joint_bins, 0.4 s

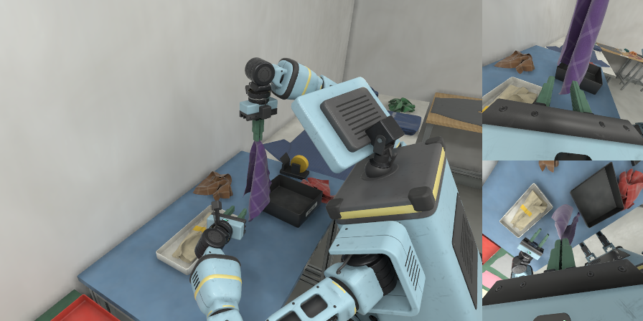R joints 164 -7 -103 44 135 -109 78, 498 32 370, 0 2 -100, -42 -91 -1, 2. L joints 89 65 -61 114 144 -37 -67, 500 149 146, 20 -96 -18, -98 -21 0, 32. Torso joints 362. Base. Camera 37 838 821, 47 -72 -50, -84 -54 -1

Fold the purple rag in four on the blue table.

128 128 128 128 128 128 128 7 128 128 128 128 128 128 128 74 128 128 128 128
